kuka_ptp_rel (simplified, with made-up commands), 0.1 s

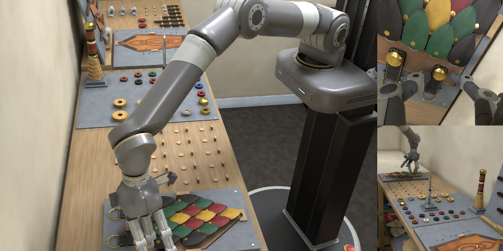R joints -17 65 11 58 -27 66 -88, 721 285 44, -1 4 -100, -12 99 4, 35, tips 0 -30 175, 30 124 157, 0 28 178, -30 125 157. Torso joints 830. Base. Camera 864 953 861, -30 -75 -59, -93 36 2

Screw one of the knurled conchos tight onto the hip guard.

PTP_REL {A1 0.00, A2 0.19, A3 0.00, A4 -0.07, A5 0.02, A6 -0.13, A7 0.04}
GRIP(35.6)
